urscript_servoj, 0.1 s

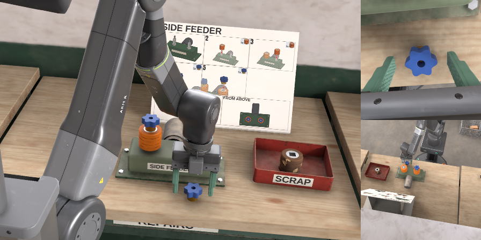R joints 22 38 106 0 36 -26, 403 -208 30, 0 0 -100, 6 -100 0, 74. Torso joints 443. Base. Camera -588 -251 833, 85 7 -52, 12 -99 6
servoj([0.3822, 0.6576, 1.8511, 0.0003, 0.6359, -0.4459])
rq_move(83)
set_torso([0.443])
set_base([0.000, 0.000, 0.0000])

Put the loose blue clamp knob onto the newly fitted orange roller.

servoj([0.3821, 0.6826, 1.8561, 0.0004, 0.6035, -0.4456])
